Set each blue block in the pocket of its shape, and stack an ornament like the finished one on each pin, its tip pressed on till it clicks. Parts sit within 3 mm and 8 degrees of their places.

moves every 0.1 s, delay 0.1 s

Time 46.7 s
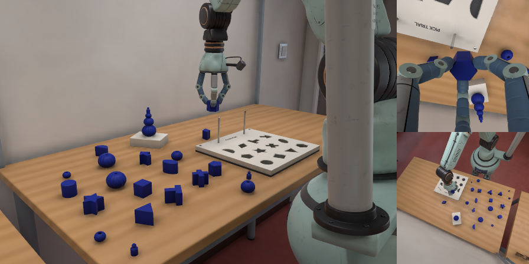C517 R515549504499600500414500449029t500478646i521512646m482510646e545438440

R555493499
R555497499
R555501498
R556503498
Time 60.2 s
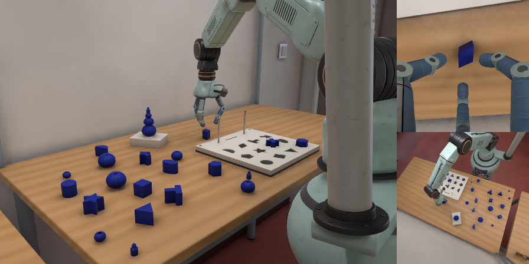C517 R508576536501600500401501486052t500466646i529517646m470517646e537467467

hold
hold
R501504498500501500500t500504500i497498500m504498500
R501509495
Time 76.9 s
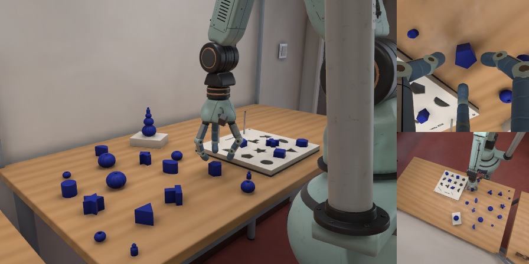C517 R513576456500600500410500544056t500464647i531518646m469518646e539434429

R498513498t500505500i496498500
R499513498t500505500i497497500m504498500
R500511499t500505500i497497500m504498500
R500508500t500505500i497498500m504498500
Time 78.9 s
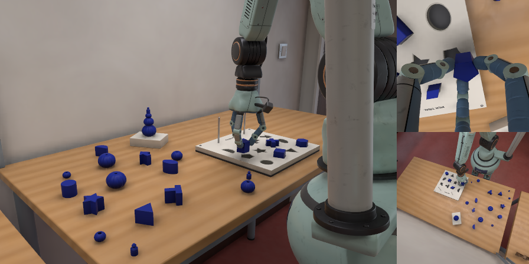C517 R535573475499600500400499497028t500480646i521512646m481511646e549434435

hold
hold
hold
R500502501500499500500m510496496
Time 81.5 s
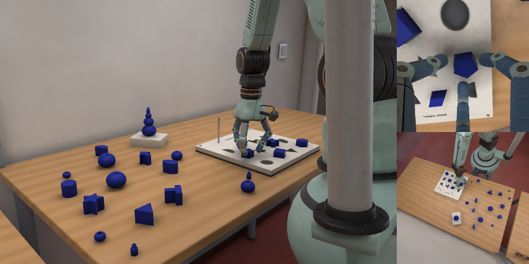C517 R538578478500600500400500492048t500468646i529516646m473516646e548438441

R471469503i499500500
R459475504
R453484506
R450489506
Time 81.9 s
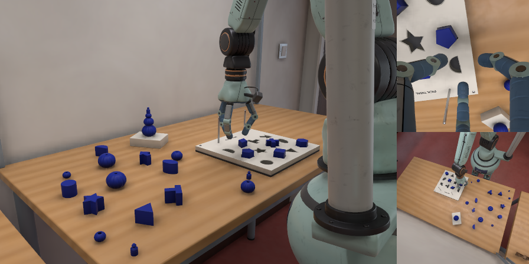C517 R524566479500600501400500492048t500468646i528516646m473516646e548433433

R449492506
R449495506
R448497506
R449498506500499501500
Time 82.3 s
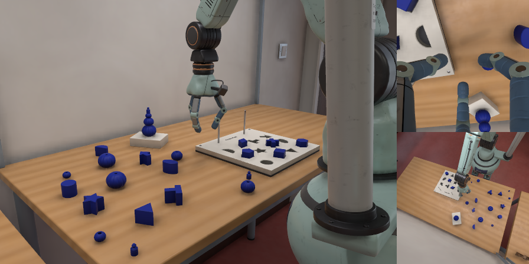C517 R502563482501600500400501492048t500468646i528516646m473516646e540436434

R449499506
R449499506
R448500506
R447501506
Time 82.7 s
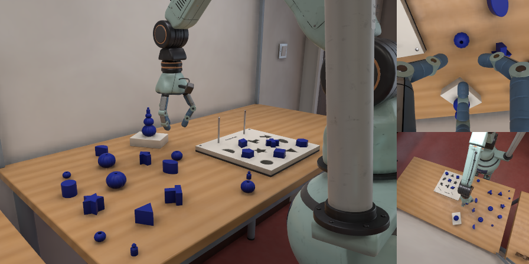C517 R479562484501600500400501491048t500468646i528516646m473516646e529444437

R448502506
R449503506
R449505506
R449507506
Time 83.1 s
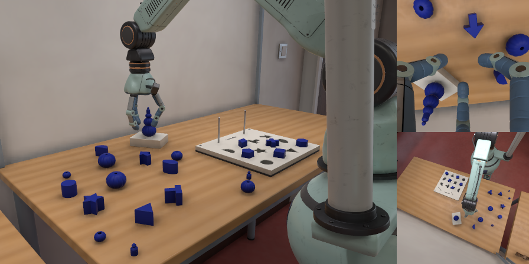C517 R457563487501600500400501491048t500468646i528516646m473516646e517455440

R448509506
R451513506
R455518506
R468522505
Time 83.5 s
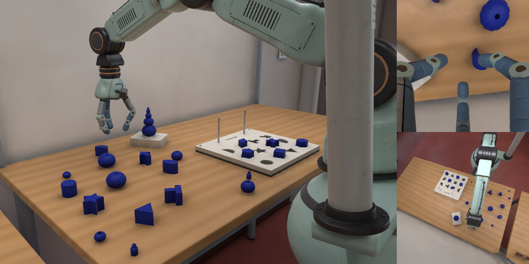C517 R435568489501600500400501491048t500468646i528516646m473516646e504474443

R480522502
R491514501
R497505501500499501500
R500500501
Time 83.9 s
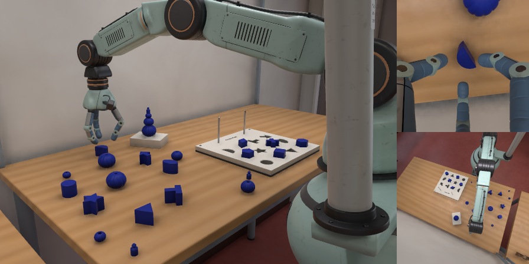C517 R428576490501600500400501491048t500468646i528516646m473516646e498490444

hold
R500500500t500504500i496498500m503498500
R500504500
R500509500500499500500i496498500
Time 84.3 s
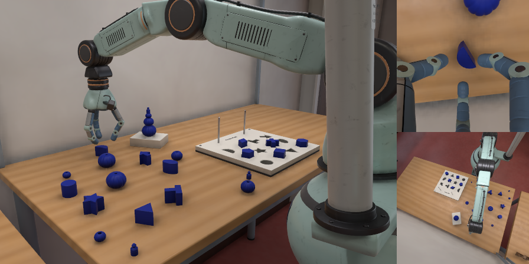C517 R428576490500600500400500490045t500470646i526515646m474516646e498490444

R500513500t500504500i496498500m503498500
R500515500i496498500
R500513500t500504500i496498500m503498500
R499509501t500504500i496497500m503498500
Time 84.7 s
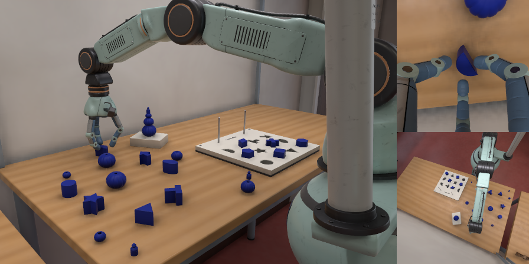C517 R428582490500600500401500490036t500474646i522513646m477514646e497492444

Ri496497500
R500502500t500504500i496497500m503498500
Rt500504500i496498500m503498500
Ri496498500
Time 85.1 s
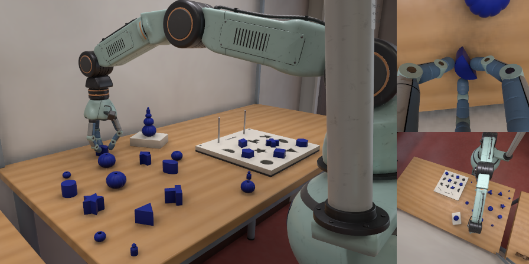C517 R427583490500600500401500490027t500479646i517510646m480512646e497494445

R500498500t500498501i501500500m503498501
R501490500i501500500m503498501
R501479500m504498500
R504466500m505497500
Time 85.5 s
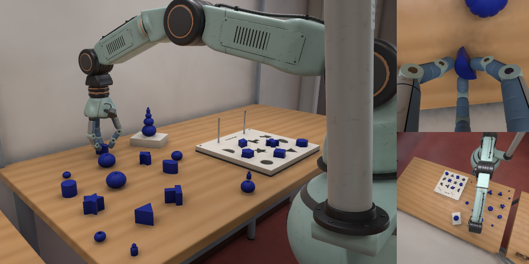C517 R428580490500600500401500490025t500478647i518510647m483510647e497493444

R508456499500501500500m505497500
R515450500500503500500t500504498i496497498m504498498
R522451500500504500500t500508497i491495496m507496495
R531456499500505500500t500508497i489494495m508496495
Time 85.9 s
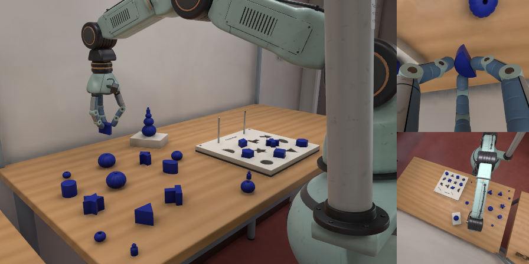C517 R432561490499600500400499492022t500479646i518510647m486507647e501479443

R538462499500505499500t500508497i488494495m509496495
R545468500499505499500i488493494m510496495
R549476500499505499500
R553482500500505499500
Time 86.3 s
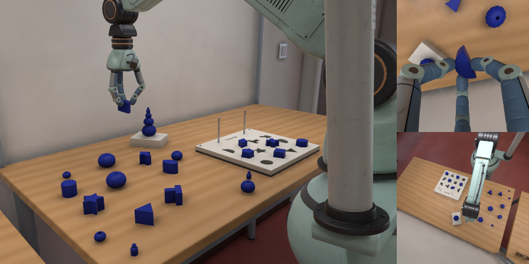C517 R449546490499600500400499500020t500480646i517510647m486507646e514458440

R553488500500504499500
R555493500499504499500
R556497500499505499500
R555500500500505499500
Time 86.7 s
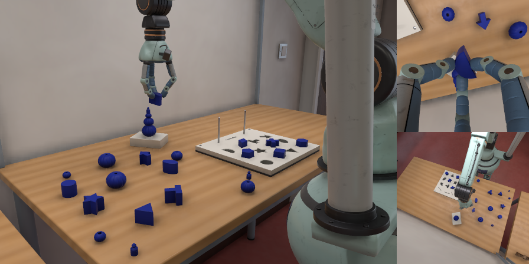C517 R473541490499600500400499507020t500480646i517510647m487507646e529443435

R554503500500505499500
R555507500500505499500
R554510500500505499500
R552516500500505499500
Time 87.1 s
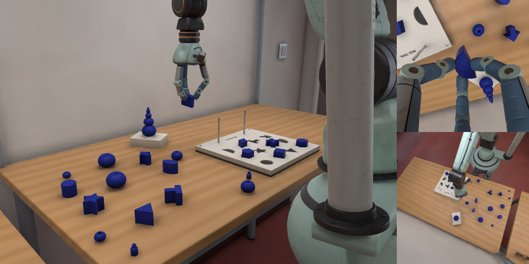C517 R497543490499600500401499514020t500480646i517510647m487507646e541435431

R549522500500505499500m510497496
R544529500500505499500
R539536500500504499500
R529543500500504500500
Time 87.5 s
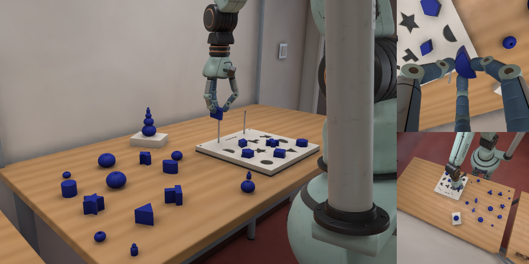C517 R518554490500600500402500522020t500480646i517510647m487507646e548432431

R520546500500503500500
R512541500500502499500
R505531499
R501517499
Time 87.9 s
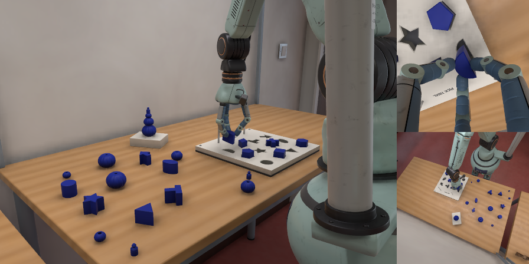C517 R526572490500600500403500525020t500480646i517510647m487507646e546438441

R500505500i488493494m510498496
hold
hold
R499501501500498500500
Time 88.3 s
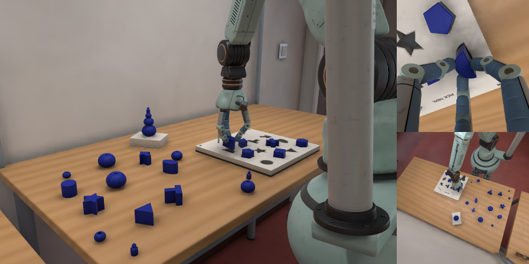C517 R526575490500600500403500525020t500480646i517510647m487507646e545440443

R499502501499496500500
R499503501498496499500
R499503501498496499500
R499503501499497499500
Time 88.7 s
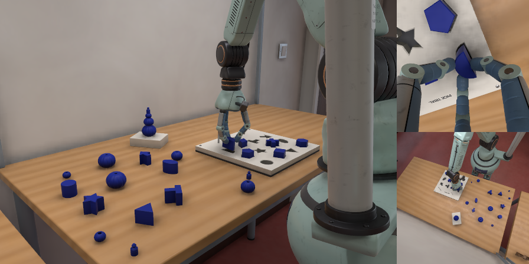C517 R525576490501600498402501520020t500480646i517510647m487507646e544441445

R499503501
R500505500500499500500
R500506500
R500507500
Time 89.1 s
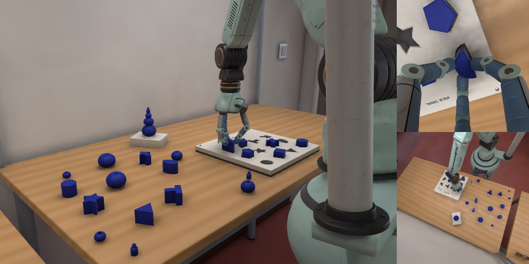C517 R525578490502600498402502518020t500480646i517510647m487507646e543443446

R500507500
R500507500
R500505500
Ri487493493m510499496
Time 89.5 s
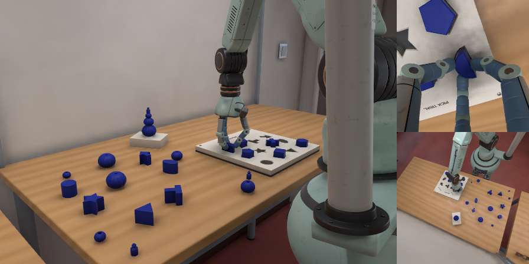C517 R525580490502600498402502518020t500480646i517510647m487507646e542444448

hold
hold
Rt500504499i493496497m505499498
Rt500499500i500499500m500499500
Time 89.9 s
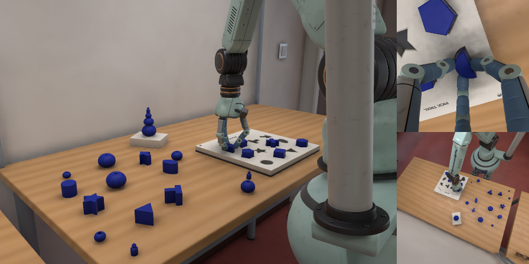C517 R525581490502600498402502518020t500481646i517510646m487508646e542444448

Rt500498500i502501500m498501500
Rt500496500i503502500m497502500
Rt500489500i508505500m488508500
R500498500t500484500i513507500m484510500
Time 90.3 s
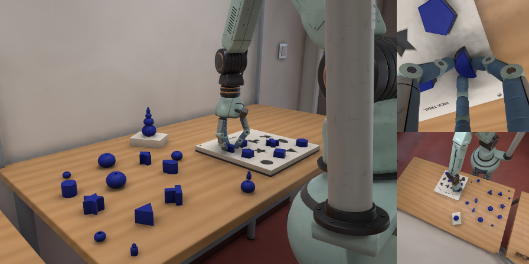C517 R525581490501600498402502518026t500477646i520512647m484509646e542444448

R500488500t500489500i511506500
R498476498
R489468492i502501500
R479466486
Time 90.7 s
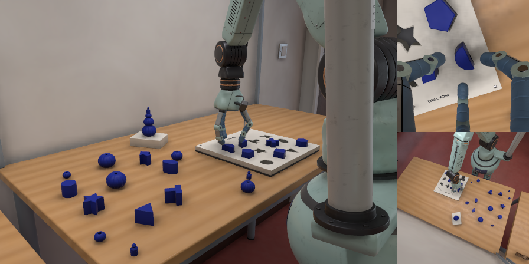C517 R524574490501600498402502518055t500464646i531518647m469518646e544441445

R469470480
R463478476
R459484473500501500500
R458489472
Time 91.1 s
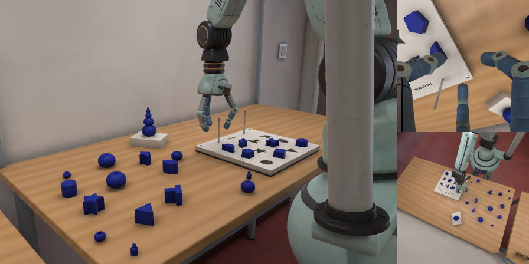C517 R512563482502600498402502518056t500464646i531518647m469518646e543435434

R457492472
R456494472500500501500
R456496472
R456498471
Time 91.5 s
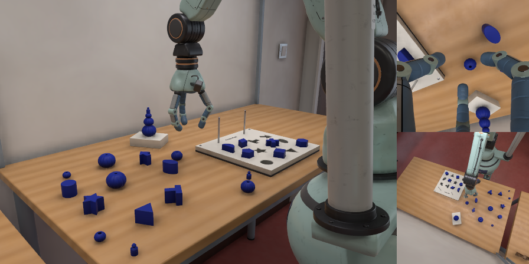C517 R491559468502600499402502519056t500464646i531518647m469518646e538435428

R456499471499501501500
R456500471
R456500472500500501500
R457501472500500501500
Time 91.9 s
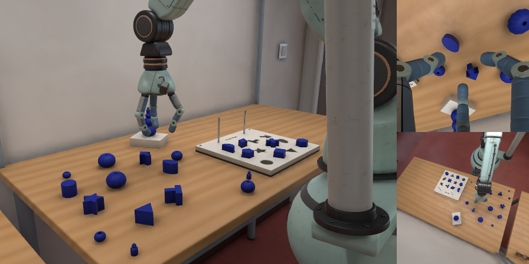C517 R472558456501600499402502520056t500464646i531518647m469518646e530437424

R456502471
R457504471
R456506472500501501500
R457507472
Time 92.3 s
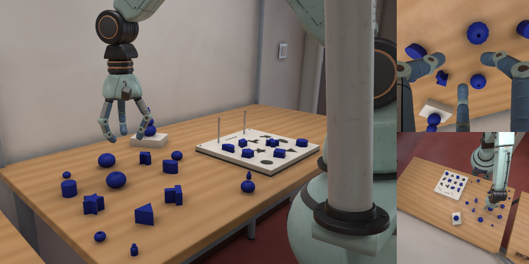C517 R453559443501600499402501520056t500464646i531518647m469518646e519443420

R457510472
R458513473500500501500
R460519475
R465524477
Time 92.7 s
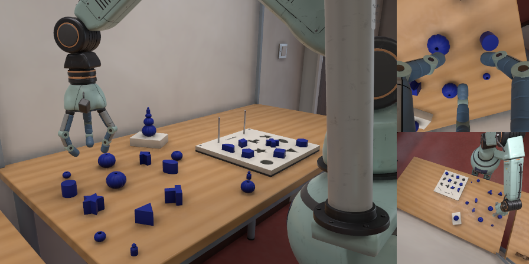C517 R435564431501600500402501521056t500464646i531518647m469518646e507452416

R476528484500500501500
R487526492
R495516497
hold
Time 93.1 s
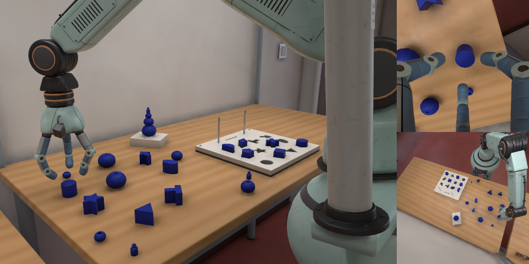C517 R426575425501600500402501521056t500464646i531518647m469518646e497463413

hold
hold
R500505501t500504500i495497500m504498500
R500510500
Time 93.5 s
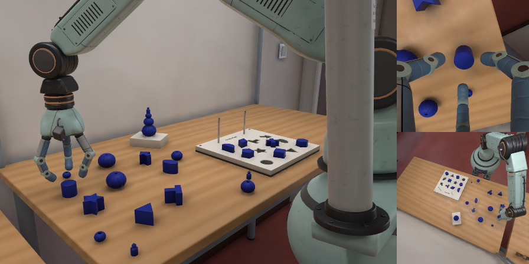C517 R425576425500600500402500521056t500464646i531518647m469518646e497464413

R499513500t500504500i495497500m504498500
R499514500t500504500i495497500m504498500
R500512500t500504500i495497500m504498500
R500508500t500504500i495497499m504498500
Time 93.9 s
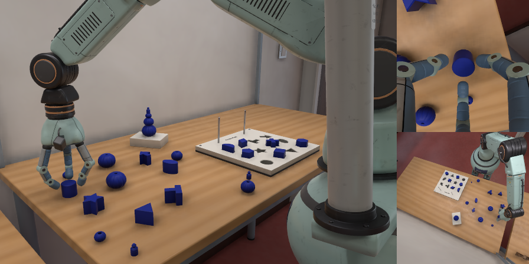C517 R425581425500600500402500521043t500470646i525514647m474515646e495467414

R500504500t500504500i495497499m504497500
R500502500t500504500i495497500m504497500
Rt500504500m504497500
Rt500504500i496498500m504498500
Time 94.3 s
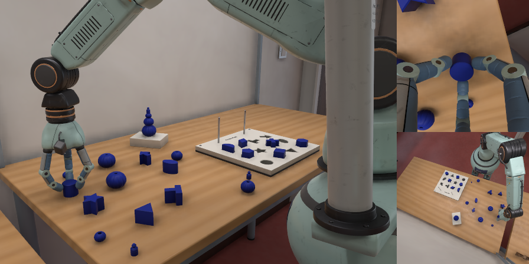C517 R425583425500600500402500521032t500475646i519511647m478513647e494468414

R500498500t500501500i498499499m502499499
R501490501t500503498i494496497m506497497
R504481502t500507497i490494495m510494495
R516472505t500508496i489494494m511494495
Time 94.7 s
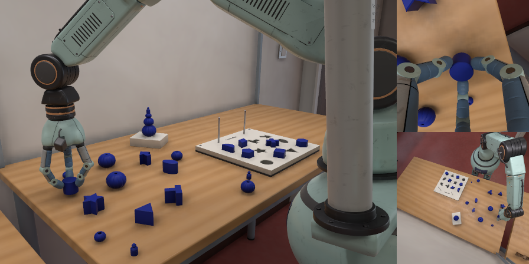C517 R425580425500600500402500521030t500476646i518510646m479512646e495467414

R529468508t500508497m510494496
R540470512i490495495
R547478515
R551484517
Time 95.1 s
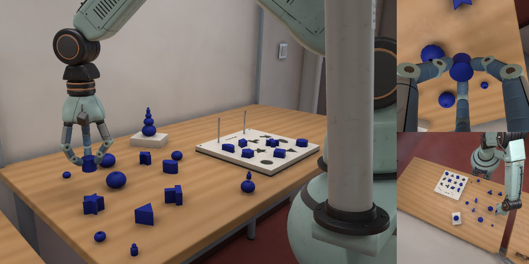C517 R439568429499600500402499521029t500476646i517510646m479512646e505454415

R552489517
R552492517
R553494517
R554496517
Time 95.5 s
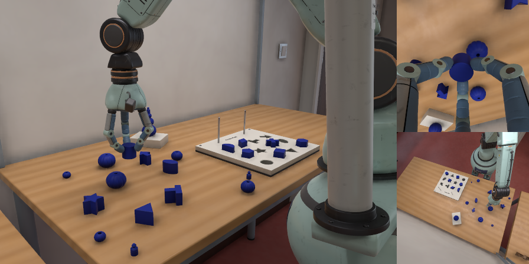C517 R461563437499600500402499521029t500476646i517510646m479512646e520441417

R554497517
R553498517
R553499517
R553501517
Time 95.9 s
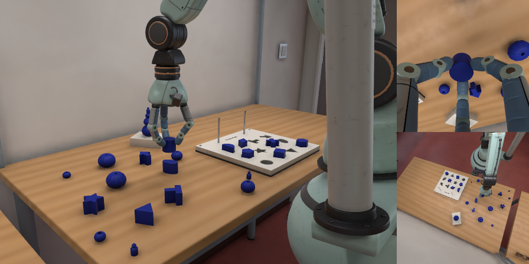C517 R485562444499600500402499521029t500476646i517510646m479512646e534433418

R553501517
R553502517
R552502517
R552503517
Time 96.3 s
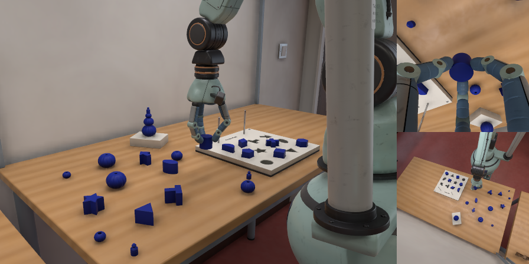C517 R508562452499600499402499521029t500476646i517510646m479512646e545429419

R553505517
R553507518
R552509518
R551513517
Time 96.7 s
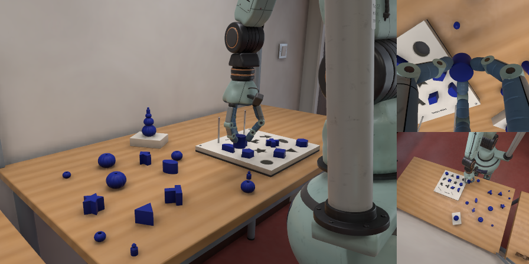C517 R531565459499600499402499521029t500476646i517510646m479512646e553427420

R546517516
R534521512
R522522508
R510514504501500499500
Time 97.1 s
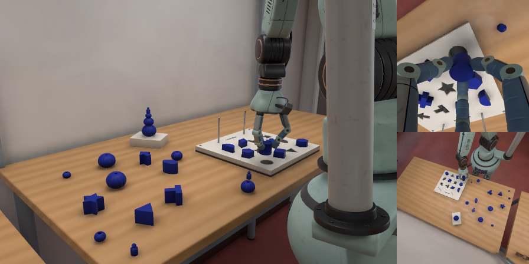C517 R548572464499600499402500521029t500476646i517510646m479512646e555429428

R503505501
hold
hold
R498502500
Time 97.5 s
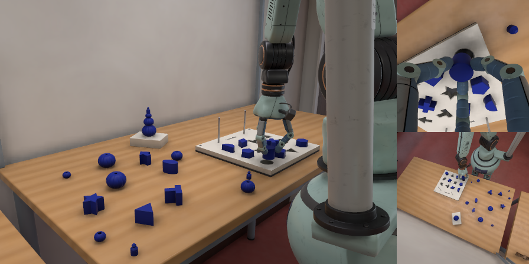C517 R550575465500600500402500521029t500476646i517510646m479512646e555431432

R496505499
R497506499
R499506500
R500506500
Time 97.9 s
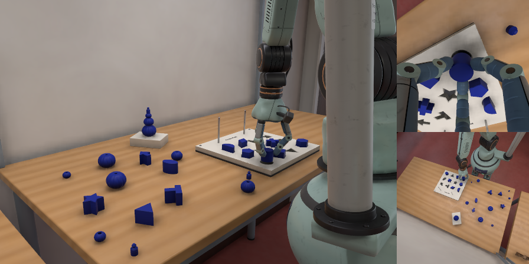C517 R549577465500600500402500521029t500476646i517510646m479512646e554432434

R500507500
R500508500
R500508500
R500506500
